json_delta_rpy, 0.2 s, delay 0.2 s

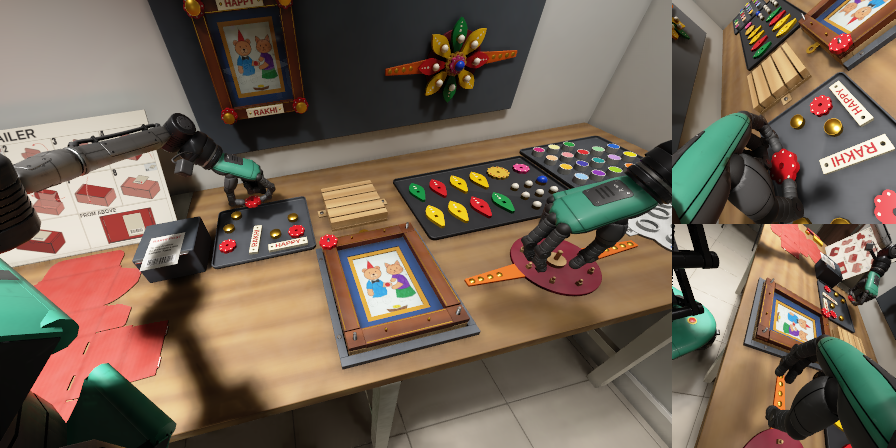R 545 -86 122, 0 0 -100, -40 91 0, 35, tips 15 22 124, 24 72 125, 7 72 125, -10 40 66, -21 39 60. L 510 522 60, 0 1 -100, -69 72 0, 21, tips 17 -22 107, 17 -70 108, 6 -44 69, -10 -40 61, -21 -40 55. Base. Head 30 35. Camera 140 44 483, 62 41 -67, 49 -87 -7

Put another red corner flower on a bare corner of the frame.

{"left": {"position": {"x": -22.4, "y": -45.3, "z": 0.1}, "rotation": {"roll": 0.0, "pitch": 0.0, "yaw": -19.0}, "grip": 0.06, "middle": {"middle_x": 0.0, "middle_y": 0.0, "middle_z": -1.8}, "little": {"little_x": -0.3, "little_y": -0.8, "little_z": -1.2}}}
